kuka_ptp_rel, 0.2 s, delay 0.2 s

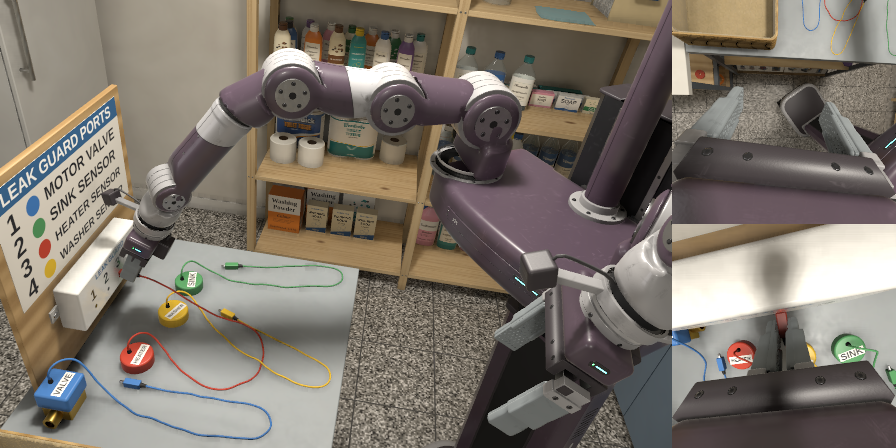R joints 20 85 -13 70 -23 16 -143, 617 -418 126, 33 -24 -91, -58 -81 0, 12. L joints 25 -1 7 135 41 40 80, 341 217 412, 27 -34 -90, -70 -72 6, 94. Torso joints 915. Base. Camera 696 426 832, -43 -69 -58, -88 47 10

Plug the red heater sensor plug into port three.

R: PTP_REL {A1 -0.10, A2 -1.43, A3 0.57, A4 2.57, A5 -3.08, A6 -1.55, A7 3.25}
R: GRIP(0.0)
L: PTP_REL {A1 0.28, A2 -0.13, A3 0.02, A4 0.12, A5 0.04, A6 0.11, A7 -0.28}
